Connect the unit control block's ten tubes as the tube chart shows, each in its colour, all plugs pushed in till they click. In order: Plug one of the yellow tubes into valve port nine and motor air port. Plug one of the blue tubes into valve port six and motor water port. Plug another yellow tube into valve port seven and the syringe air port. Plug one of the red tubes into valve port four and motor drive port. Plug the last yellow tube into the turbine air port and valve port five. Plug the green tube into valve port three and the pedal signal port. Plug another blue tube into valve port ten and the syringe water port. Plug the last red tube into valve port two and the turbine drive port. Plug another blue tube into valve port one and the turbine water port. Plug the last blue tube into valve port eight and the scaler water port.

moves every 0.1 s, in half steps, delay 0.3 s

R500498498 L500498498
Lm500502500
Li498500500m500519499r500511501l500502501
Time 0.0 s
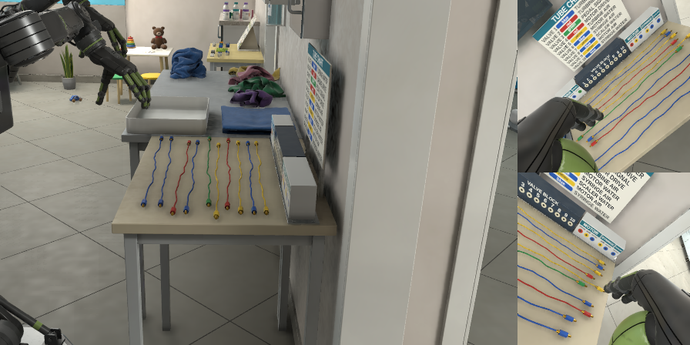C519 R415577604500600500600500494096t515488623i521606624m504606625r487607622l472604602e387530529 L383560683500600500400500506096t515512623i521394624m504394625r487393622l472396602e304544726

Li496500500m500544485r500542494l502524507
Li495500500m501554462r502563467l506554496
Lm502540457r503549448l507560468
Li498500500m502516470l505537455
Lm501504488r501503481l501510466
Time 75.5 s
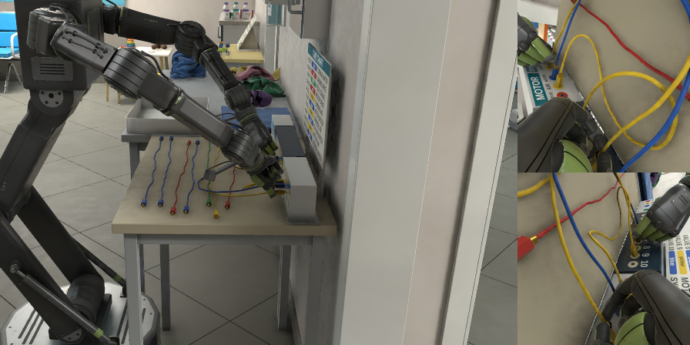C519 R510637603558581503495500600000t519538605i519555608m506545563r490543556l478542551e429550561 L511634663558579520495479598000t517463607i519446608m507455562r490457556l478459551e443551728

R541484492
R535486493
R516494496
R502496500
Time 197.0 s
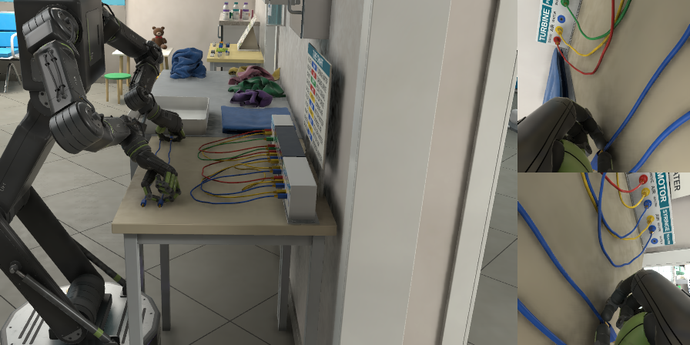C519 R437642600503584446600500506000t518537605i519556607m507543567r490540559l479540554e402579553 L426642739495584554401500490000t518464606i519445607m507457569r490460561l479460555e399575783

Rm500501499r499501499l500501498
Lm500499498r500499498l500499498
hold
Rm500501499r500501499
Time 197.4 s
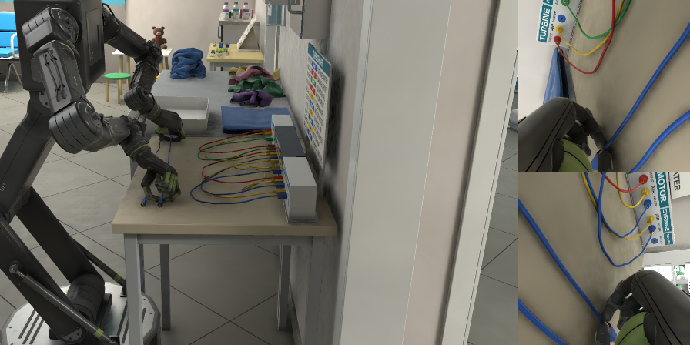C519 R437642600503584446600500506000t518537605i519556607m507543564r490541557l478541552e401579553 L426642740495584554401500490000t518464606i519445607m507457565r490459558l479460553e399575783

Lt500495498m500499499r499498499l500499499e482510502
Rt500504498r500502499 Lt500496498e460522505
Ri500496499 Ll500499500e450528505
L496502501i500504499e450530503
Li500505498e449530499
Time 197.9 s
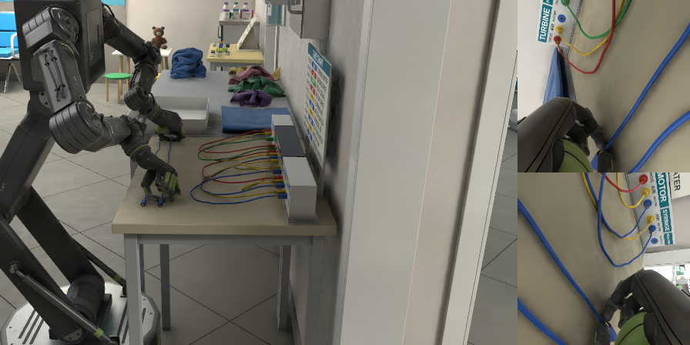C519 R437642600503584446600500506000t518537605i519556607m507545562r490542556l478542550e401579553 L426642740495584554401500490000t518464606i519445607m507455563r490457556l478459551e398576783

R499502496 L498502502e447528497
Le447528495
Li501504498e449528493
Le448528489
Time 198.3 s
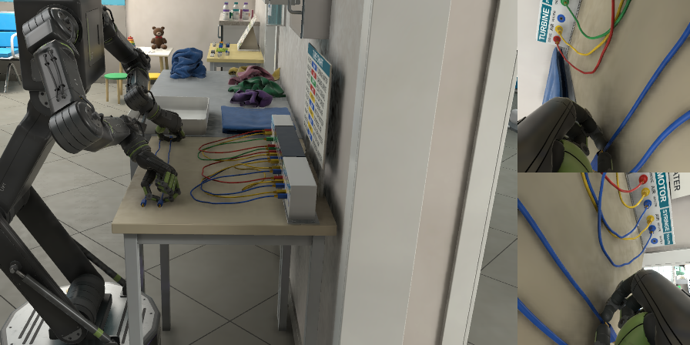C519 R437642600503584446600500506000t518536606i519555607m507545562r490543556l478542550e401579553 L426642740494584554401500490000t518464606i519445607m507455563r490457556l478458551e388582784

Le446528485
Le443528482
Le442528478
Le444528473
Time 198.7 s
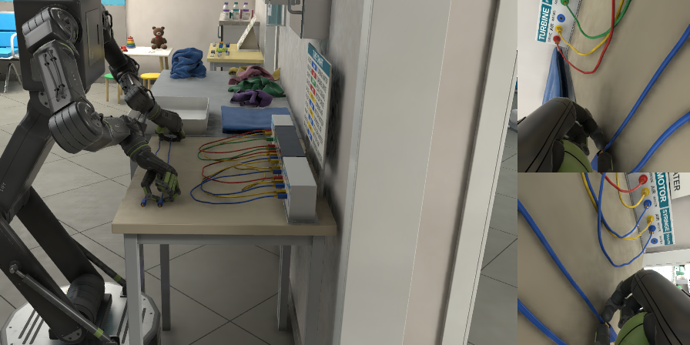C519 R437642600503584446600500506000t518536605i519555607m507545562r490543556l478542550e401579553 L426643740494584554401500490000t518464606i519445607m507455563r490457556l478458551e377589782

L498500502e441528470
Le441528464
Le440528458
L500500502e441528452
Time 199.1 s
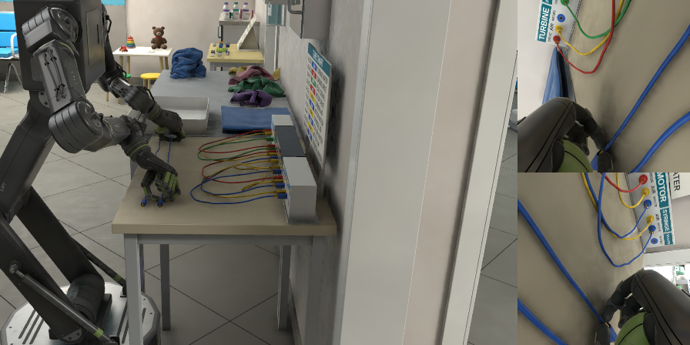C519 R437642600503584446600500506000t518536605i519555607m507545562r490543556l478542550e401579553 L426643740494584554401499490000t518464606i519445607m507455563r490457556l478458551e365595777

R502500498496496501500 L502498502504502499500e458520461
R508496501494490501500 L504494501506504499500e485508482
R519492507490480503500 L510490501508508501500t500496499i500503499
R526486517488470504500 L516486500510512503500t500498499i500502499m500501502r500501501l501501501
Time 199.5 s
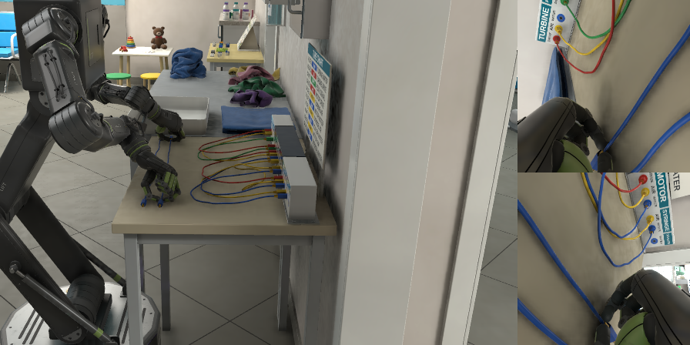C519 R437642600504584446600500506000t518536605i519555607m507545562r490543556l478542550e401579553 L426643740494584554400499490000t518464606i519445607m507455563r490457556l478458551e352601768

R529484522488464504500t500503499i500497499l500500501e522484501 L518484500512514502500i500502499m500501503r500501503l501501502
R528484526488462504500t500501499i500499499m500499502r500499502l501499502 L520482499510516501500m500501504r500501503l501501503
R528484528488464504500m500499503r500499503 L522484499510516501500r500501503
R527486533488464502500t500502500i500498499m500499504r500499503l501499503 L522484499510516503500
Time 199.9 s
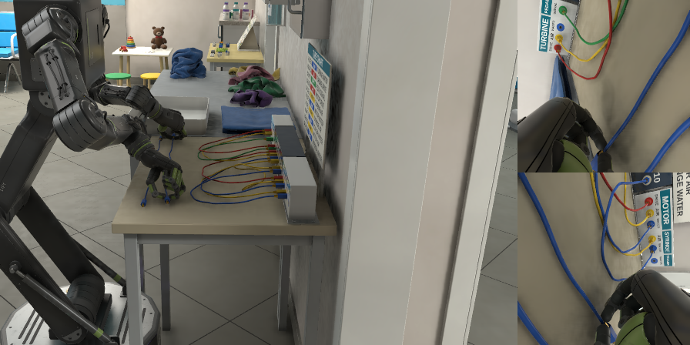C519 R442640603512580441597503523000t517536606i519555607m507545562r490543556l478542550e404578553 L428640740497580560400498497000t517464606i519445607m507456564r490457556l478459551e352602766

R527486535488462500500r500499502 L524486499512518502500
R527486537488462500500t501502500 L526486500512518500500
R527486539490464499500t501503499 L526486500512518500500
R526486543492464499500t501502499 L528486500510520501500
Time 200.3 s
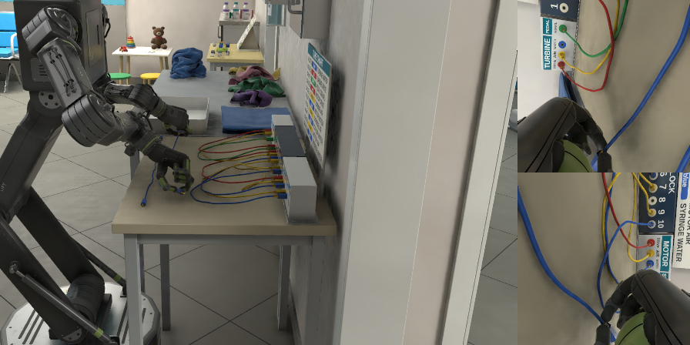C519 R449637609528574439587508549000t517536606i519555607m507544566r490542559l479541553e408575554 L434637740504575566400497509000t517464606i519445607m507456567r490459560l479459554e357602767

R527486549494462501500e528482510 L533486502506522501500
R529488553497462505500t500502499 L533486502503522504500
R532486556497462506500 L536484501501524504500
R530486560499462506500t500503498i501497498 L541484503500526502500
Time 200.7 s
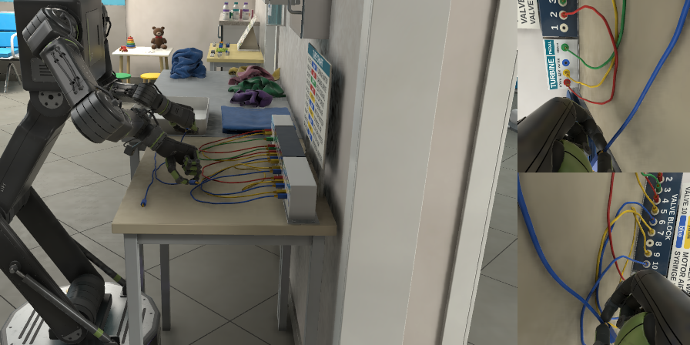C519 R456635618545570444570512571000t518537606i519555608m507544567r490542560l479541554e412574556 L441634740513569571403495524000t517464606i519445607m507456567r490459560l479459554e361601769

R532484568499462506500i501496498m500501499r500500499l500500499 L545484504501528504500
R535484576499462506500t501504498m500501498r500501498l500500498 L549484503501530504500
R538484584499464506500m500501498e552476543 L553484505501534504500t501497499i501503499
R540484589499466506500t500505498m500500498r500501498l500501498e558474555 L557482504501536506500i501504498m500500499r500499499
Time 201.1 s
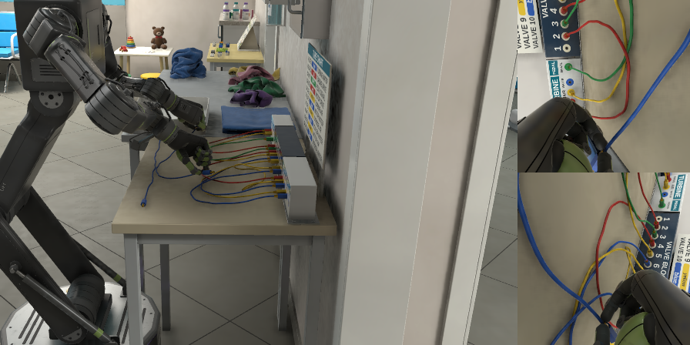C519 R463632632557570457546516587000t518537606i519555607m507544567r490542560l479541554e419570559 L450631740524569568409491541000t517464606i519445607m507456567r490459560l479459554e366597774

R541482593499468506500m500500498e555476561 L561482504501538506500r500499498l500500499
R539484594499472504500e552480568 L561484504501540506500t500496498m500499498r500499497l500499498
R537482594500476502500e548478574 L561484506501540506500m500499498
R537484594501480504500 L559484504501538506500t500495498i500504498m500499498r500499498l500499498
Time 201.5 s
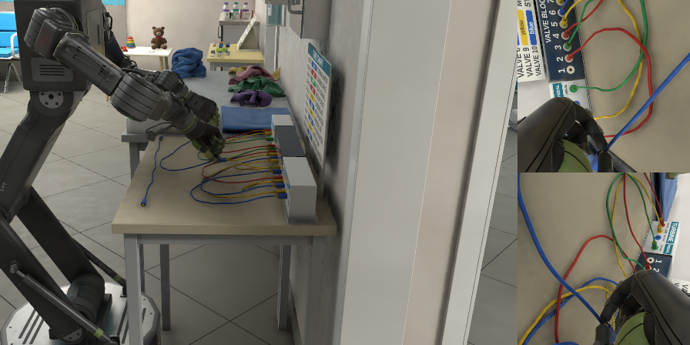C519 R472629651563573472520520596000t518537606i519555608m507545564r490543557l478541552e430565569 L463628741538569561423487563000t518464606i519446608m507456566r490458559l479459554e374590781

R541482593501486504500 L561484504501538504500m500500498
R541482593500490502500 L561486504501538506500
R543482593501492504500 L561484506499538508500
R542482589501494508500 L561482504498536512500
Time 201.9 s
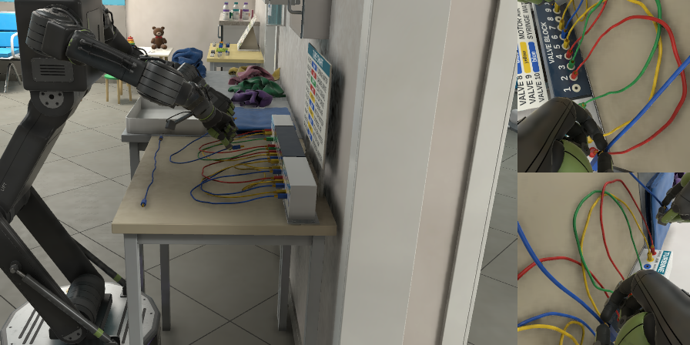C519 R482627673565574482503521598000t517537606i519555608m507545563r490543557l478542551e441560585 L477625741551571549445483582000t517464606i519446608m507455564r490457557l478458551e383581786

R546480585501498510500 L561482504498536514500e560480484
R550480582501500510500 L561482502500536516500e565490473
R548478568501500508500 L551482501500532514500
R539482547501500506500 L536484497499524510500
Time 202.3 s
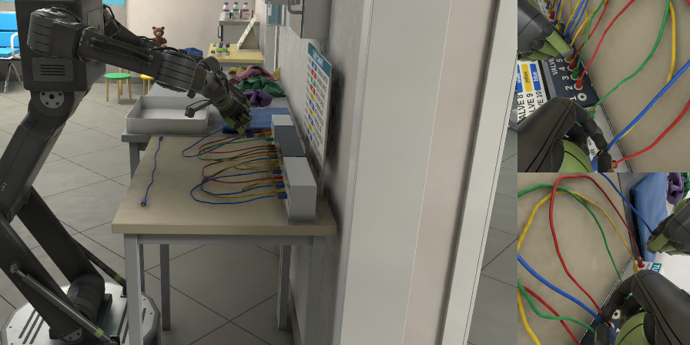C519 R492624693562577485497521598000t517537606i519555608m507545563r490543557l478542551e447557605 L492622742557575533471480594000t517464606i519446608m507455563r490457556l478458551e394573787

R524486525503500504500 L520490495499514506500
L506494497t501496498
Rt501504498r500500499 Lt500497499i500503499m500500501r500501501l501501501
Rt500502499i500497499m500500501r500500501l501500501 Lt500498499i500502499m500500503r500501502l501501502
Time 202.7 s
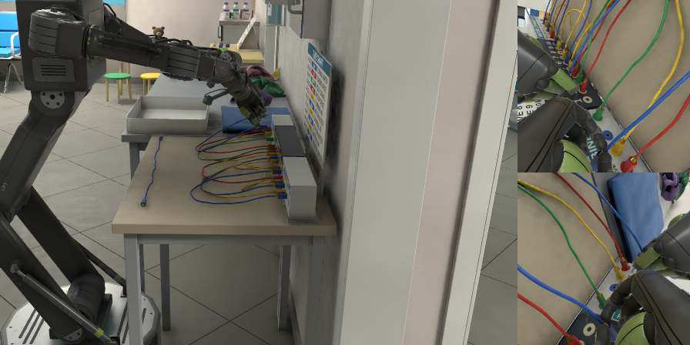C519 R502621707557581485496521598000t517537606i519555608m507545563r490543557l478542551e448554624 L502619742555581521493480598000t517464606i519446608m507455563r490457556l478458551e406571782

R498498498m500499503r500499502l501499502 L498498498m500501504r500501503l501501503
Rm500499504r500499503
Rl500499502
R496506499500500502500
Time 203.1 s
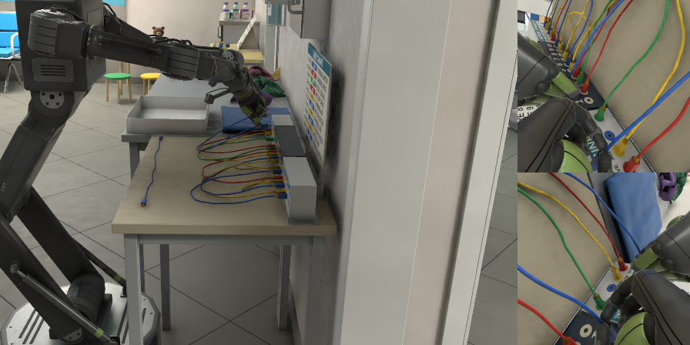C519 R502620707557581485496521598000t517537606i519555608m507545564r490543557l478542552e447554626 L503619742555581520495480598000t517464606i519446608m507456565r490458558l479459552e407571781

R494520499499500504500e489532512
R496536501499500508500e482550519
R500552498499500510500e478552529
R502552498499500510500
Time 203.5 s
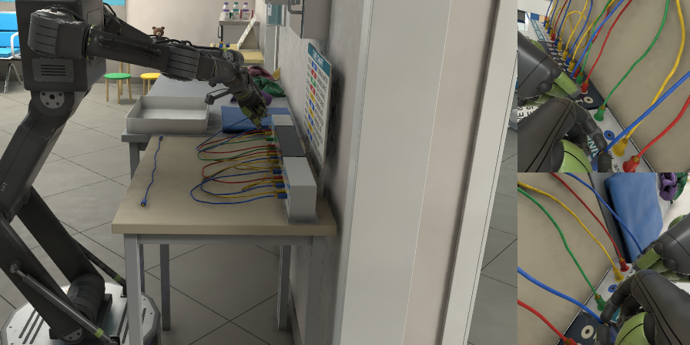C519 R502622707556582485496521598000t517537606i519555608m507544567r490542559l478540554e447554626 L503619742555581520494480598000t517464606i519446608m507456567r490458560l479459554e407571781

R502540498501500508500
R500522498501500504500
R498506498
hold
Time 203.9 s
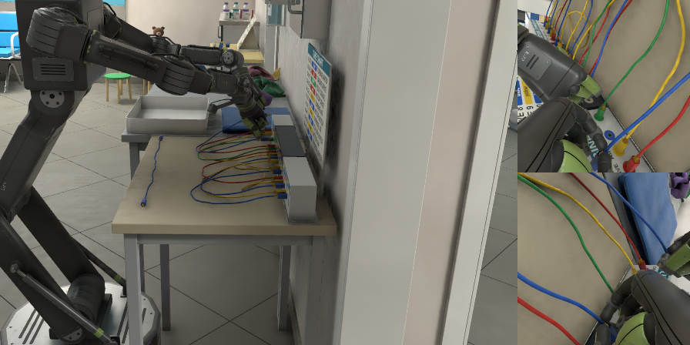C519 R503633708550585484494521598000t517537606i519555608m507544567r490542560l478540554e443564631 L503619742555581520494480598000t517464606i519446608m507456567r490458560l479459554e407570781

hold
hold
hold
R503496495500502502500
R509496495500504502500
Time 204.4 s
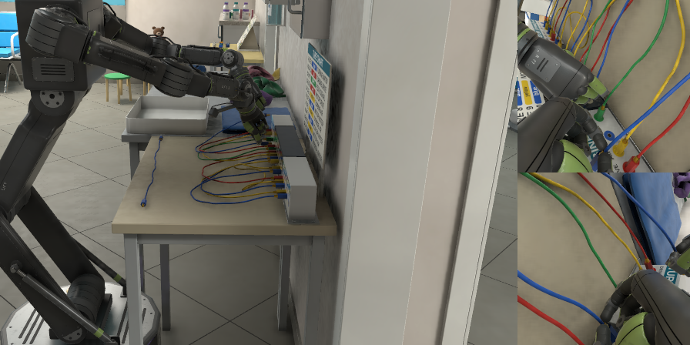C519 R503635708549586484494521598000t517537606i519555608m507544567r490542560l478540554e442566633 L503619742555581520494480598000t517464606i519446608m507456567r490458560l479459554e407570781

R510496497
R506496499
R506496497
R506496497
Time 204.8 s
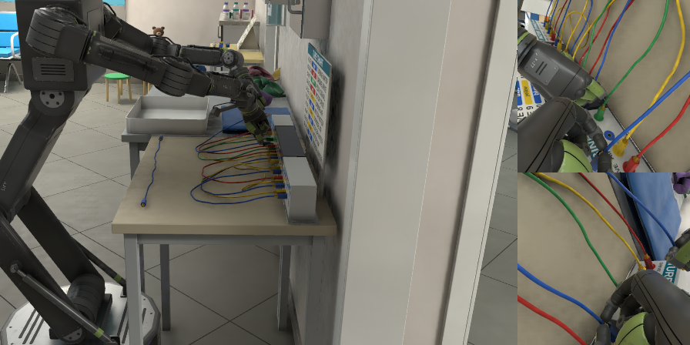C519 R505635707547586484496521598000t517537606i519555608m507544567r490542560l478540554e442565634 L503619742555581520494480598000t517464606i519446608m507456567r490458560l479459554e407570781

R508496497
R510498497
R510498497t500504498
R505496495i501496498m500500499r500500499l500500499
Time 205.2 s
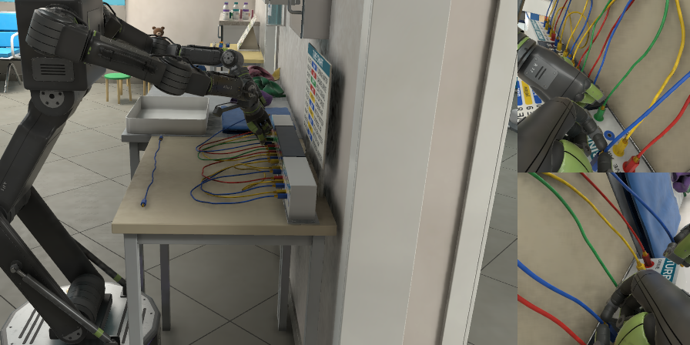C519 R506635708547587484495521598000t518536606i519555608m507544567r490542560l478540554e441565637 L503619742555581520494480598000t517464606i519446608m507456567r490458560l479459554e407570781

Rt500505498m500501498l500501499
Ri501495497r499501498l500501498
Rt500506497m500501498
R509494493501498492500t500508496i501493496r500501498
